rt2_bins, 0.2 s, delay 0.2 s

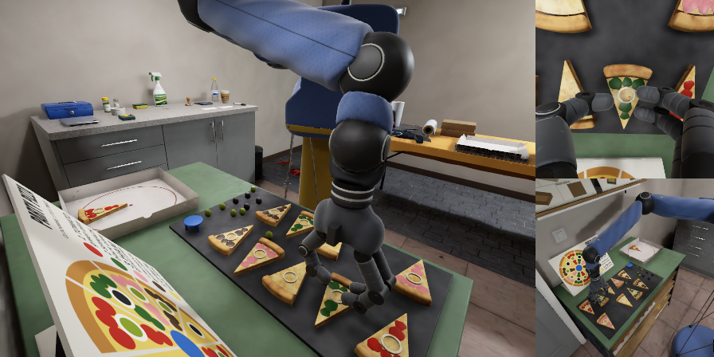R 842 138 37, 2 3 -100, 38 93 3, 29, tips 0 -26 158, 15 25 160, -15 25 160. Base. Camera 1194 134 394, -85 -32 -41, -36 93 2

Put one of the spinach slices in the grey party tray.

0 128 128 124 127 127 130 207 128 128 128 128 128 128 128 128 128 128 128 128
